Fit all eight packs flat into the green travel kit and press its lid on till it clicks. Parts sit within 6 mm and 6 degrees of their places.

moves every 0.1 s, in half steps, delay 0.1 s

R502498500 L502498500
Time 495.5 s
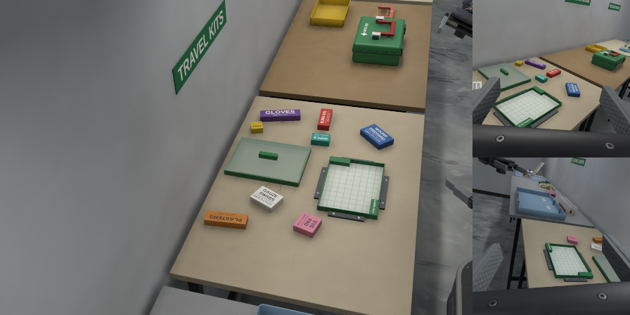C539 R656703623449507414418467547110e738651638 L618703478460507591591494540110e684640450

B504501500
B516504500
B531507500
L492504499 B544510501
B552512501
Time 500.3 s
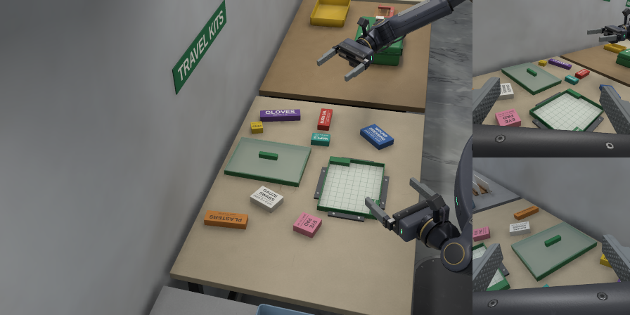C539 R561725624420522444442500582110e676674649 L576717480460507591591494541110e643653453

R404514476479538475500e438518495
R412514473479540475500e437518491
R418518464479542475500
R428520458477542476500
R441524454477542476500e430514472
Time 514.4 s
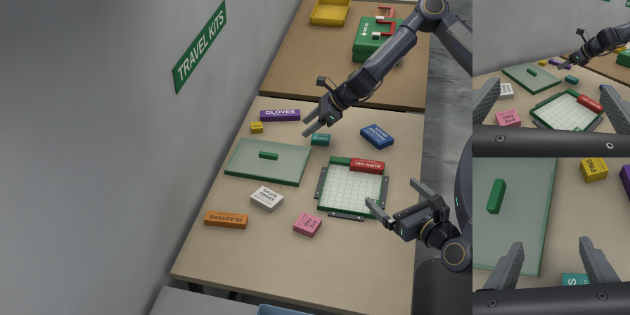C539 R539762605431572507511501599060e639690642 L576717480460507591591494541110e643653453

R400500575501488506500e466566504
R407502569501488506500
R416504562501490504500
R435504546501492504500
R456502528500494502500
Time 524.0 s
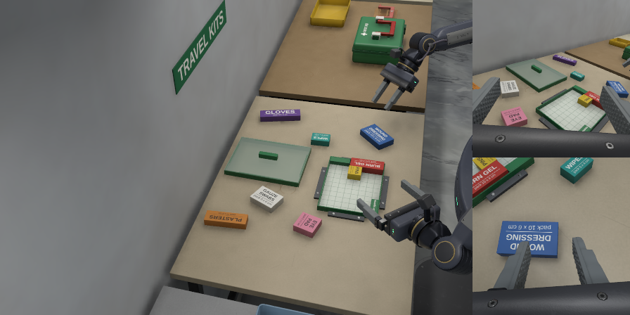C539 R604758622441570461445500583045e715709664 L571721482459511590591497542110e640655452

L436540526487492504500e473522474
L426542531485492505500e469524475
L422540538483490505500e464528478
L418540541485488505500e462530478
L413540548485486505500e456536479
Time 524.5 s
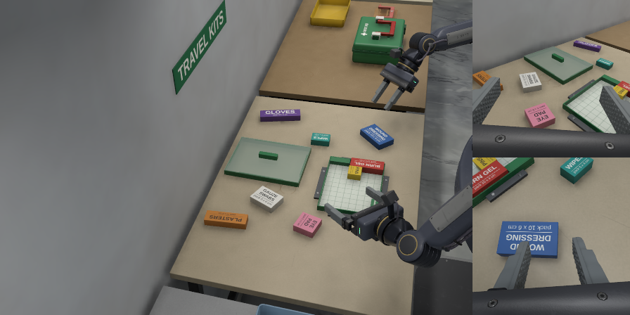C539 R604758622441570461445500583045e715709664 L555730489454519587588505546110e632661445

L412538552483486505500e454540480
L412532556482484503500e452542482
L417528557486482500500e451546484
L423524558488482500500e451550486
L429520557487482498500e452552490
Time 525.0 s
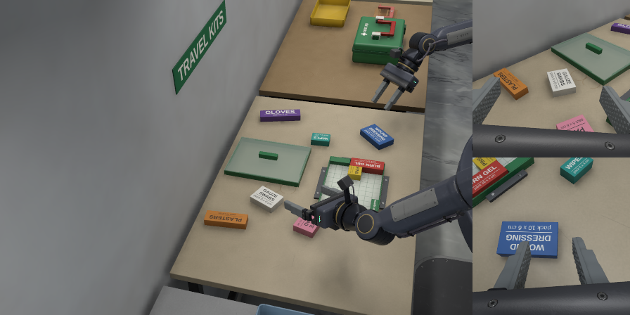C539 R604758622441570461445500583045e715709664 L529741505441530575581515557110e619672440

L437516558487482494500e452554492
L447514554488482492500e452556494
L458514550490482490500e455556496
L470514546491482485500e456556502
L479512544493486481500e458556505
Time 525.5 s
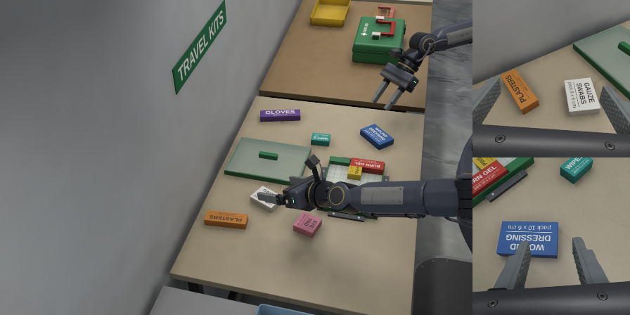C539 R604758622441570461445500583045e715709664 L513746520432541561572518567110e606687439

L486510535493488481500e463554507
L496514533493490481500e465552510
L501512528495490481500e468550512
L508512523494494479500e473544511
L514510520495496481500e476540512
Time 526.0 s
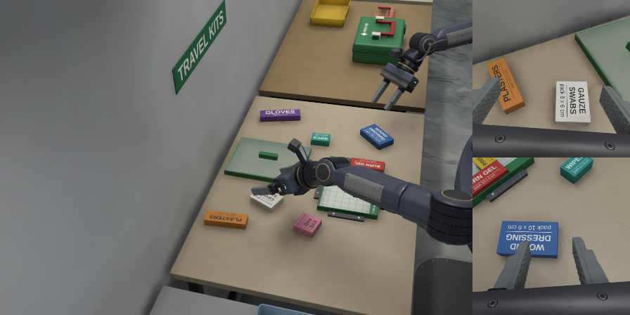C539 R604758622441570461445500583045e715709664 L509750530435557551567510574110e596701441

L515510518495498483500e480536512
L515510514497498484500e482534511
L514508510498498486500e486526511
L512504508498500488500e490516510
L509502505499500492500e493510507
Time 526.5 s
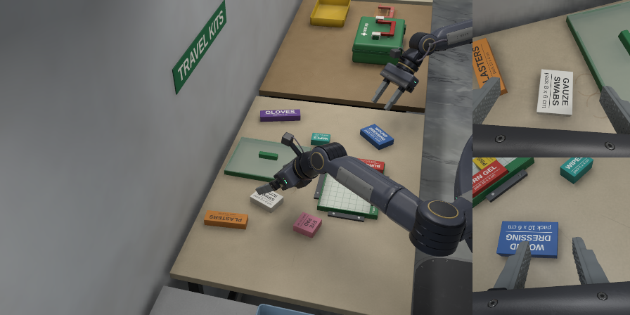C539 R604758622441570461445500583045e715709664 L512753534444568547566502575110e591710443

L506500501e496508503
hold
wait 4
L502498498
hold
hold
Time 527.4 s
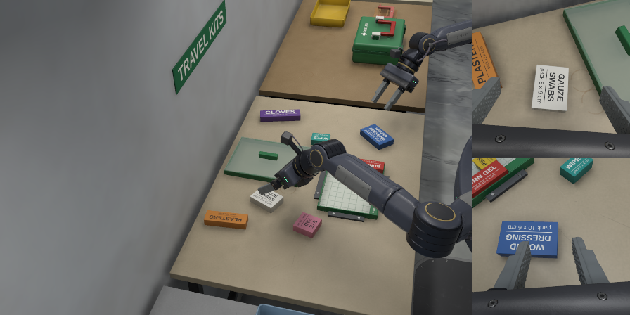C539 R604758622441570461445500583045e715709664 L514754535447571546566500575110e591712444

L500508502500502500471
L499522504
L493542507
L490558512
L490568514500502500500
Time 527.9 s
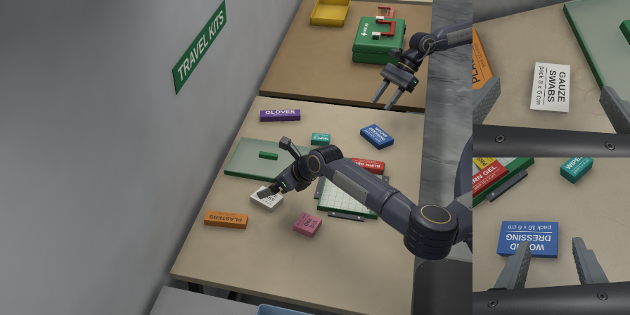C539 R604758622441570461445500583045e715709664 L513760537447571547566500575105e590714445

L492564512
L495548505
L500532502500500500475
L502516500
L502508498
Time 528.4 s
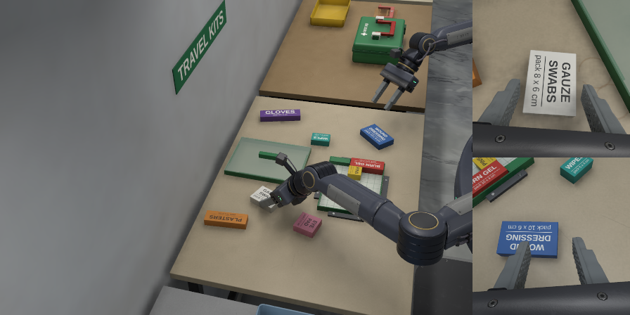C539 R604758622441570461445500583045e715709664 L511774539448571547567500574060e587722448

hold
hold
L502486498e500500500
L506470499500502500500e502494498
L529452505500514500500
L561446510500526500500
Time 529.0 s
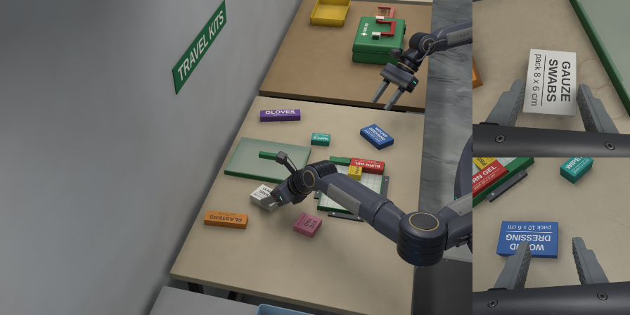C539 R604758622441570461445500583045e715709664 L511772539448571547567500574058e587722447

L590464514500538500500
L611486517500548500500e525518459
L621498519500552500500
L621500519500554500500
L624500521502554500500
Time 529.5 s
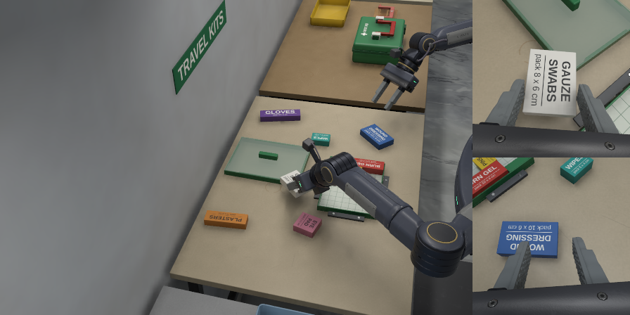C539 R604757622441570461445500583045e715708664 L535764543468571562589501546058e593721438

L623498519502554498500e509538484
L623500519500554498500e505538493
L621502519500554500500
L615502516500550500500
L604502514500546500500
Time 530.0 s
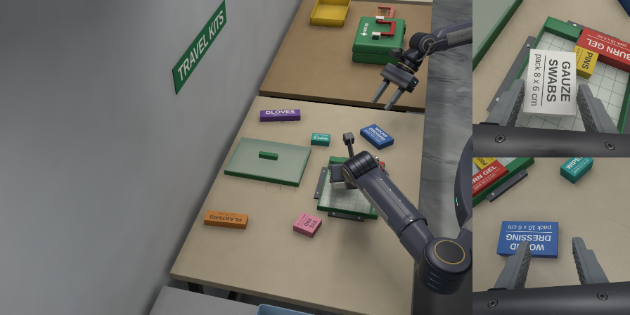C539 R604758622441570461445500583045e715709664 L567765548501571570600500498058e596730434

L579504510502534498500
L552502507502522498500
L525500504500512500500
hold
hold
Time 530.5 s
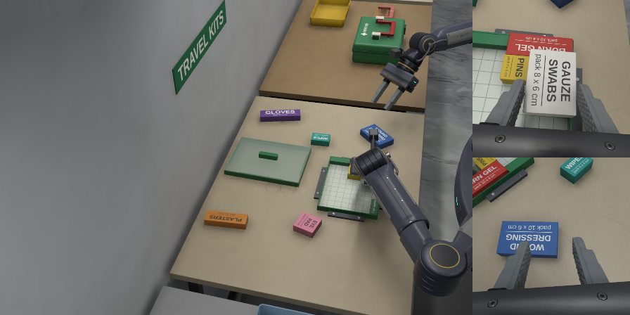C539 R604758622441570461445500583045e715709664 L585765550520571568596500471058e595733436

hold
L500504500500500498500
L498508502
L498508502
L500506500
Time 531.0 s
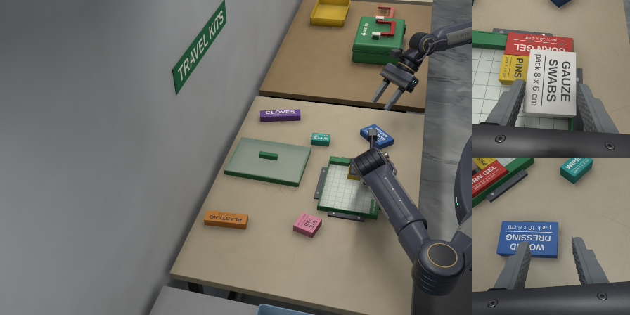C539 R604758622441570461445500583045e715709664 L585766551522571567595499470058e594733437

L502506498
L502508498
L502512498
L502514500
L502516500
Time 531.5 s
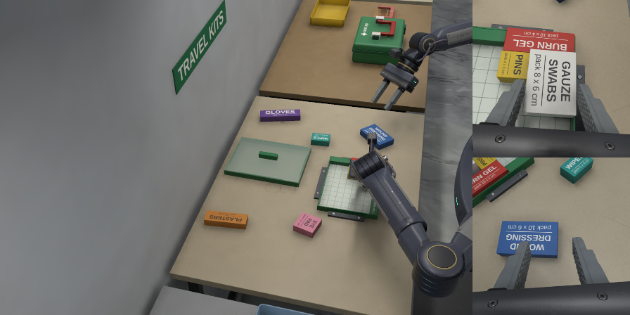C539 R604758622441570461445500583045e715709664 L585769551521571567595499470058e594735437

L502514500
L502512498e502512500
L502510498e502512500
L504506501e499508504
L507502507498500500508
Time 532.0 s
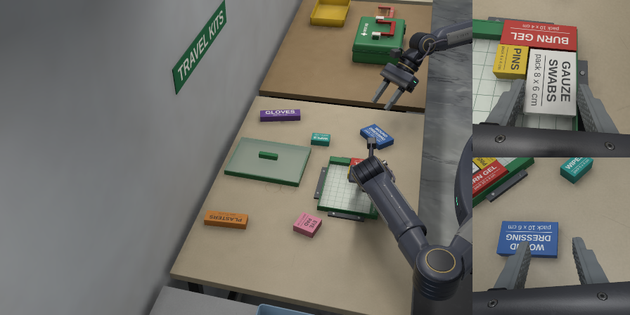C539 R604758622441570461445500583045e715709664 L585773551521571567595499470058e595737437

hold
hold
hold
hold
hold
L500484498
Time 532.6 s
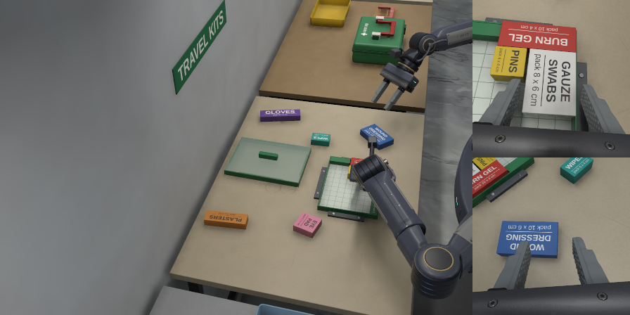C539 R604758622441570461445500583045e715709664 L586773552521572566595499470066e594737438

L500468498500500500495
L500458502500498500500
L497456509500494502500
L485466531500476502500
L469478554500456500500
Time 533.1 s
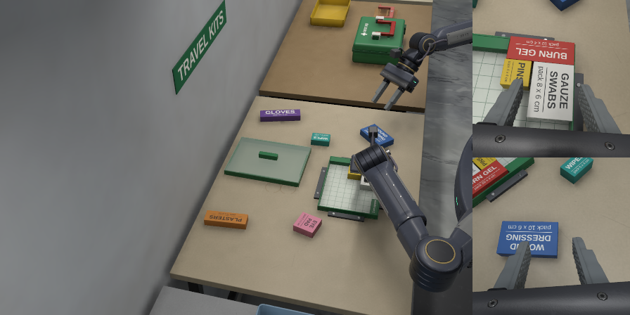C539 R604758622441570461445500583045e715709664 L585764554518572567597500474061e593732438

L461490568502444500500e472438548
L458496572502440500500e468434561
L458498572502440502500e467434575
L458498572500440502500e464450592
L460498572500440502500e462480604
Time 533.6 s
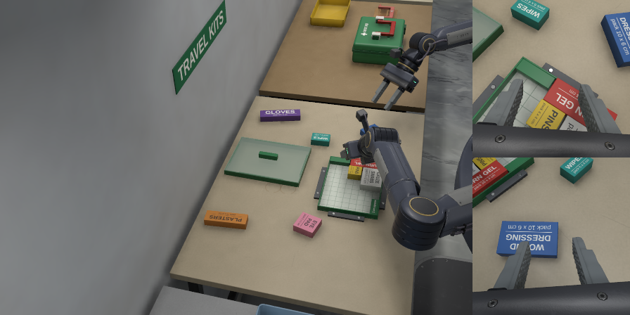C539 R604758622441571461445500583045e715709664 L575763570486572568598499520061e585715452

L458496574502438502500e464496618
L458496572502438502500e472502627
L458498570500438502500e481504633
L459500568500438502500e492506640
L459502568500438500500
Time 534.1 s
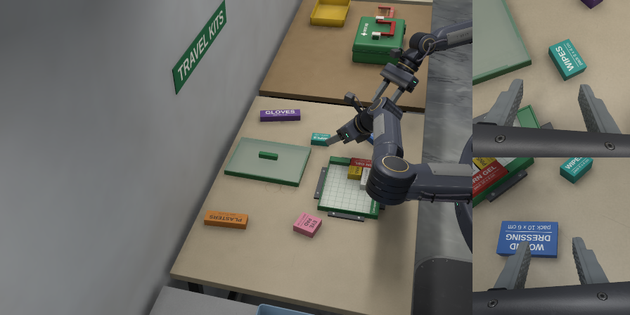C539 R604758622441570461445500583045e715709664 L562762592449571548568499573061e577713484

L461504566498442500500
L464504561498446502500
L475502543498460502500
L485500527500472500500
L492502512500486500500
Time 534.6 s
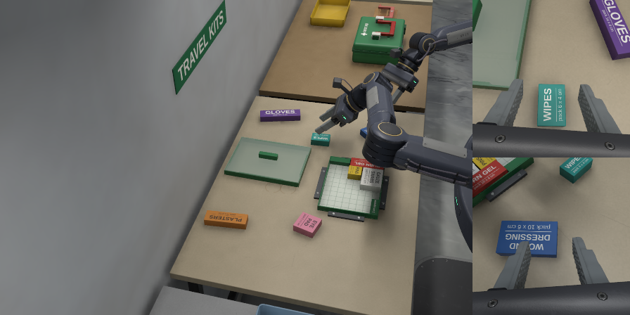C539 R604758622441570461445500583045e715709664 L554763608432571520529500596061e582714517

hold
hold
hold
L498506498
L492518499
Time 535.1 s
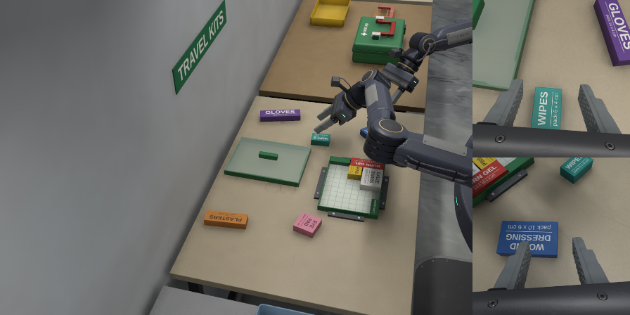C539 R604758622441570461445500583045e715709664 L553763609432571518525500597061e583715521

L486532499
L484542499
L490538500
L498526498500502502475
L500512498
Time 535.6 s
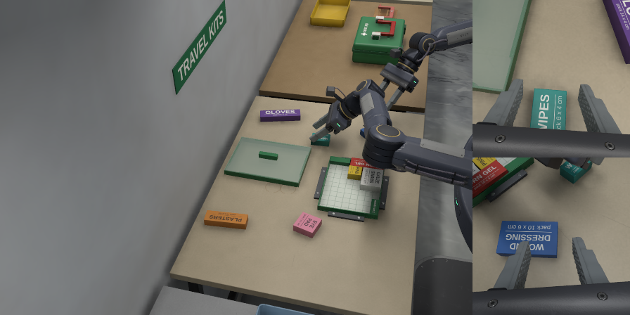C539 R604758622441570461445500583045e715709664 L549773610432571518525500597061e583719522

L500506498
hold
L502500498
hold
hold
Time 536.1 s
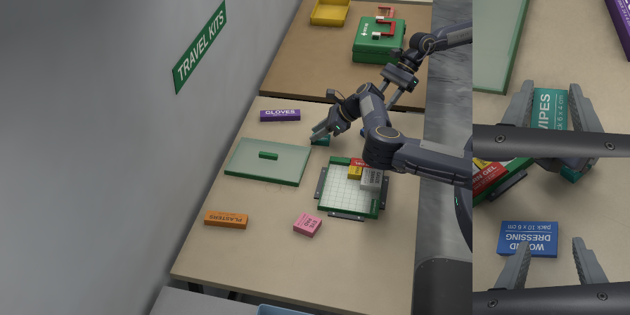C539 R604758622441570461445500583045e715709664 L549774610431570518526500597038e583720522

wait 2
L502480498e500498498
L503462491
L511450461
L521450425
L528468393500502500500
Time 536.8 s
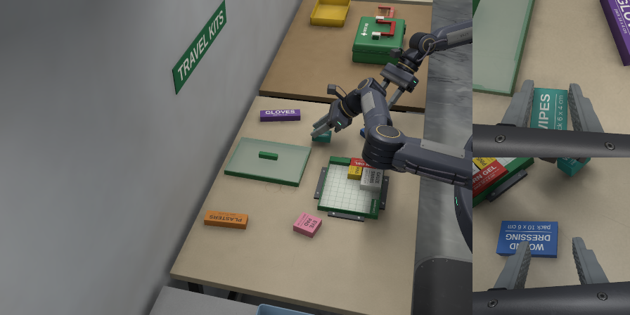C539 R604758622441570461445500583045e715709664 L550768607431570518526500597038e582717518

L531488379e478482388
L533500374500502500500
L534502374500502500500
L533502376500502500500
L531504389500502500500e508494395
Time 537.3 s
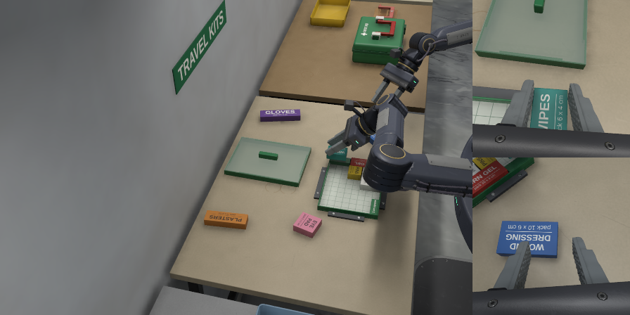C539 R604758622441570461445500583045e715709664 L558764576431570520528500596038e578711490

L525506412e510498417
L516506442
L507502472
hold
L502500498
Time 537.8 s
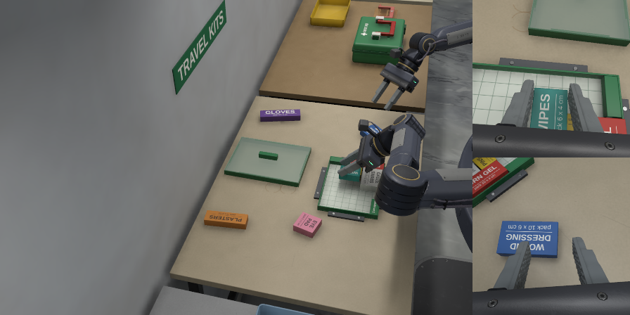C539 R604758622441570461445500583045e715709664 L564766556432570521529500596038e580709471

hold
hold
L502498498
L502500498500502500500
L500506498
L500512498502500498500
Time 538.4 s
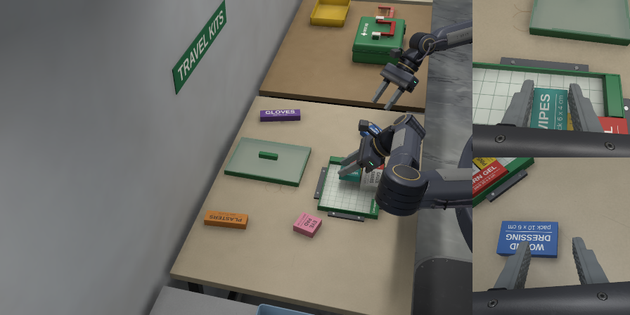C539 R604758622441570461445500583045e715709664 L564766556432570521529500596038e580709471

L500518498
L502520498
L502522498
L502520498
L502514498
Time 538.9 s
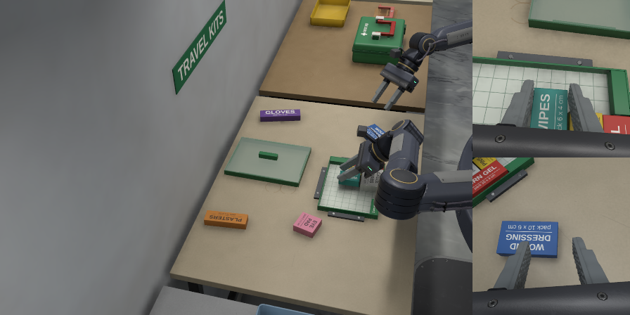C539 R604758622441570461445500583045e715709664 L563771556433571521529499596038e579712471

L504508497
L508502499
L510500498500502502508
hold
L502500498500500500500
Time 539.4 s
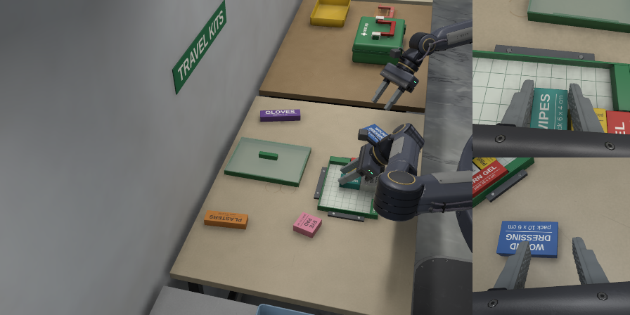C539 R604758622441570461445500583045e715709664 L564773556432570521529499596038e579714472

hold
hold
hold
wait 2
L502482498
L502468498500500500535
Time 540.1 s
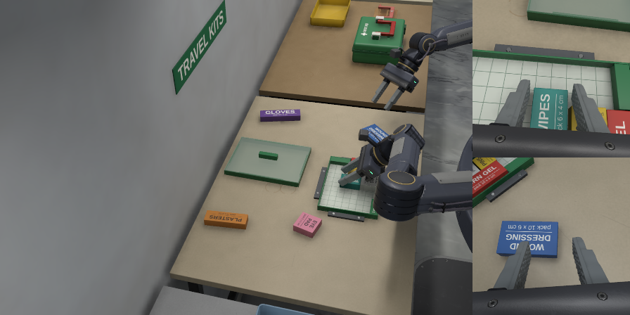C539 R604758622441570461445500583045e715709664 L564773556432570522530499595046e579714472

L502460498
L497460492e507482484
L478464465500506500500
L456474435500512498500
L440486411500516498500
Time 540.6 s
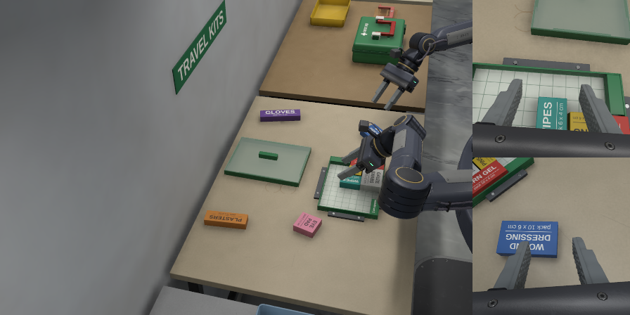C539 R604758622441570461445500583045e715709664 L563764553433571522531500595070e582708466

L434494402500518498500e570492370
L431498397500520500500e578496380
L431500398500520500500e579494399
L437502408498518500500e567492429
L444504416498516500500e554494450
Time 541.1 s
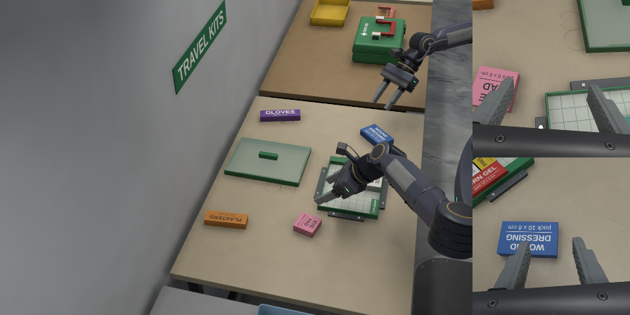C539 R604757622441570461445500583045e715709664 L547763530438572532545500589081e600705434

L458504436500512500500e539494467
L474504458500508500500e521500482
L489500482e507506493
Le502502498
hold
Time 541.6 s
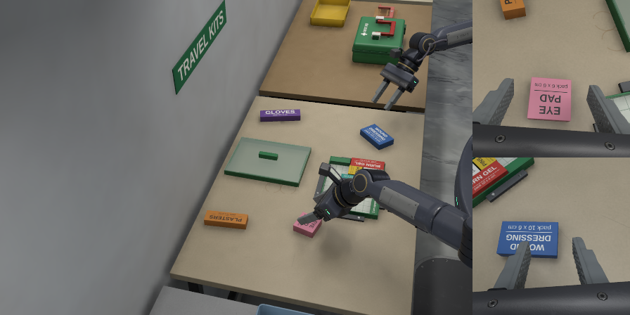C539 R604757622441570461445500583045e715709664 L535764513442572538555500583081e609704426

hold
hold
hold
L502500502
hold
hold
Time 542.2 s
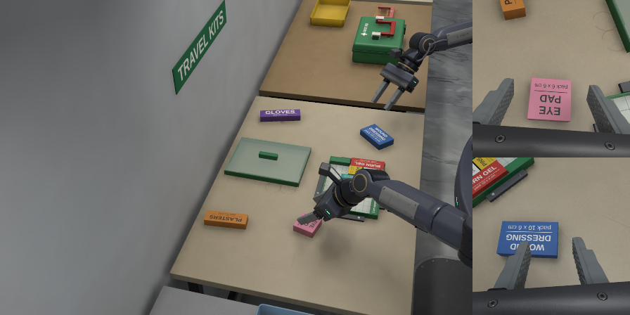C539 R604758622441570461445500583045e715709664 L535764514442572538555500583081e609704426

hold
L498508502
L493518505
L486532511
L484542511
L491538508
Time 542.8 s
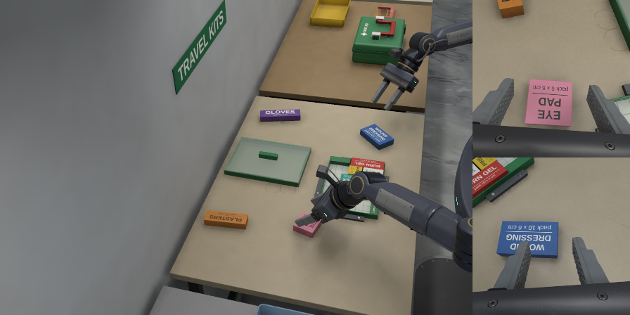C539 R604758622441570461445500583045e715709664 L534767515442572538555500583081e606707428

L498526502500500500475
L502514500
L502506500
hold
L500500500
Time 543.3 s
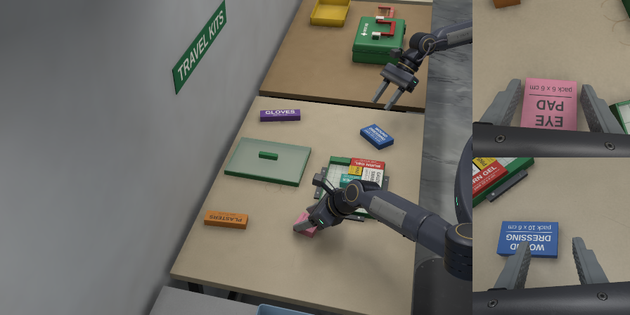C539 R604758622441570461445500583045e715709664 L532775516442572538555500583065e604712428

hold
hold
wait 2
L502482500e502496500
L505464503500498500500
L516450523500496500500
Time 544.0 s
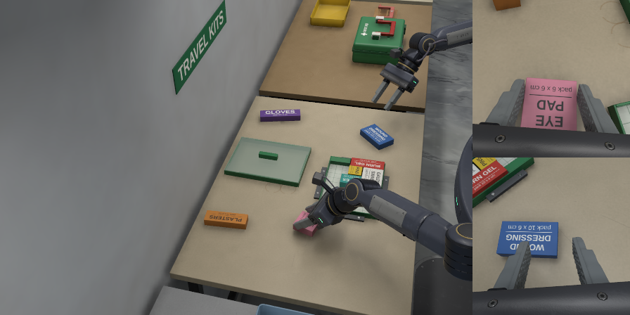C539 R604758622441570461445500583045e715709664 L532773516442572538555500584057e604712428

L529448552500492500500
L543466580500488500500
L552486600500486500500e438502572
L557498606500484500500e430514586
L557500602500484500500e433512601
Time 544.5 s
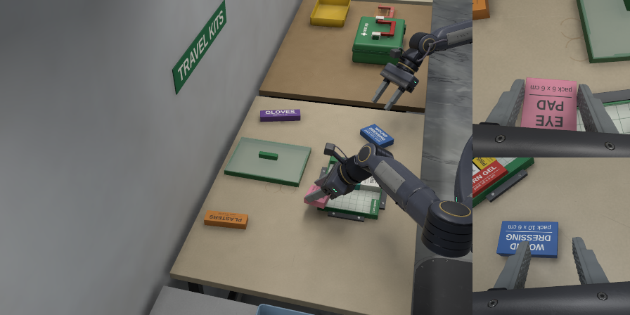C539 R604758622441571461445500584045e715709664 L541765535439572532547500588057e596706439

L559500603500486500500e437510615
L557500604500486500500e445508624
L554504598500486500500e456510630
L550506587500486500500e469512621
L538506564500490500500
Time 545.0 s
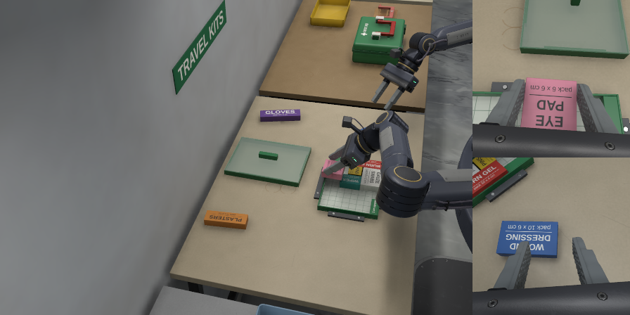C539 R604758622441571461445500583045e715709664 L555765560435572524535500594057e580709470

L526502542500494500500
L511502518
hold
hold
hold
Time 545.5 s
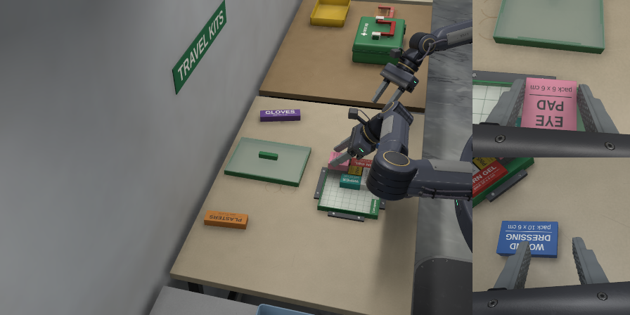C539 R604758622441570461445500583045e715709664 L561766571434573520530501595057e578710485

hold
hold
L501496496
hold
L499498496
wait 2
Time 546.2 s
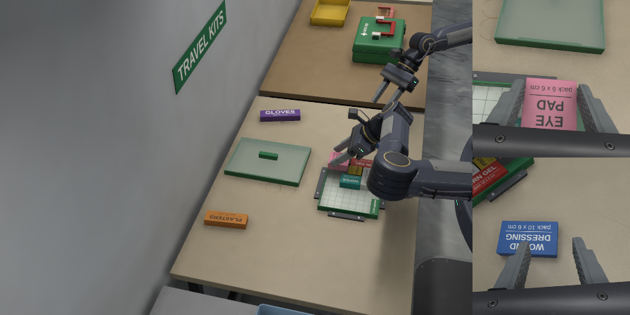C539 R604758622441570461445500583045e715709664 L560766570434573521530500595057e578710484

L502502498502498502500
L504504497
L504506497
L502506500
L502506500
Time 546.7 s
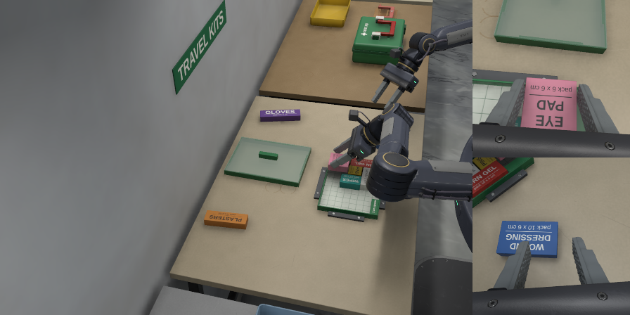C539 R604758622441570461445500583045e715709664 L561767570434572521529500596057e578711484

L502508498
L502512498
L502514498
L502516498
L502514498
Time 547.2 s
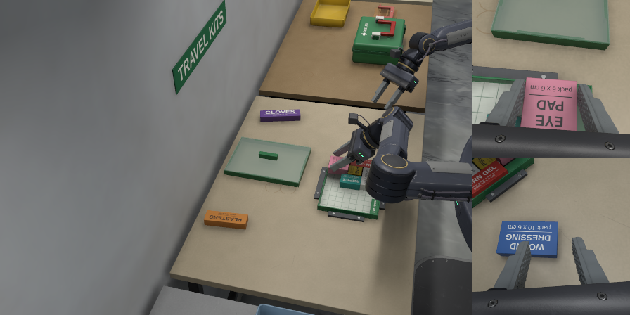C539 R604758622441570461445500583045e715709664 L561771570434572521529500596057e577713485

L502512498
L502510498
L502506500
L502502502500500500508
hold
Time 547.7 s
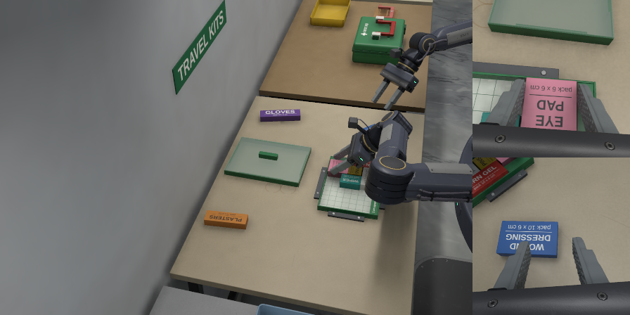C539 R604758622441570461445500583045e715709664 L561774570434572521529500596057e577714485

hold
hold
hold
hold
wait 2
L502482498
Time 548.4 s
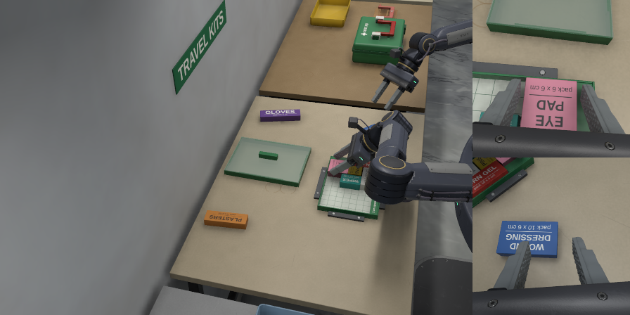C539 R604758622441570461445500583045e715709664 L561774571434572520529500596065e577715486

R498500498500500500515 L502468498
R484500503500504500500 L501460496500502500500e505482491
R467500508500508500500 L502460487500506500500e506482475
R440502515500514500500 L510464452500520500500e514478418
R415506523500518502500 L517468414502538500500e534476358
